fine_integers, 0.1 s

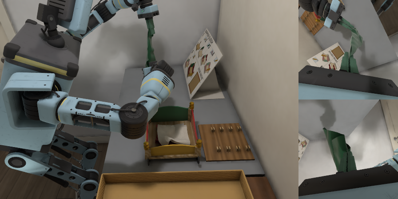R 518 68 966, -17 89 -43, -98 -18 1, 2. L 564 147 1140, 12 -21 -97, -49 84 -24, 2. Base. Camera 351 -964 1527, 12 81 -58, 98 -20 -7
51820,6803,96618,-16909,14157,10702,183,56380,14668,113972,-7916,29570,-3553,175,0,0,0

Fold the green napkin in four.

51306,6065,97743,-17142,14955,9966,418,55735,15018,113821,-8731,29310,-3407,0,5,2,0
